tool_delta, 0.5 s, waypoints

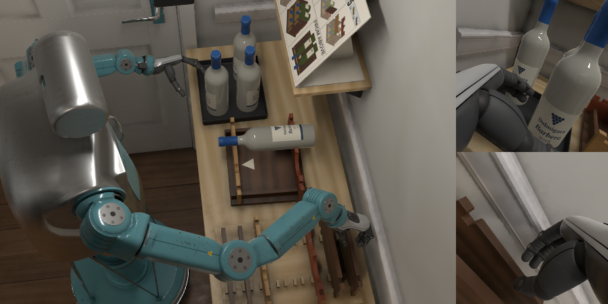R 343 1528 516, 6 94 -34, 99 -2 12, 23, tips 15 28 125, 24 65 125, 7 66 126. L -116 1536 1055, 71 47 -53, -62 4 -78, 88, tips 15 5 124, 21 -98 126, 4 -98 125. Base. Camera 1671, 0 89 46, 100 0 0

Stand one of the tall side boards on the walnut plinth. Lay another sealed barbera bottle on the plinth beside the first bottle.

R500500500500501500501t500499500i500501500m500500500 L489470506503502493501t500500500i500500500m500500500 B500500500
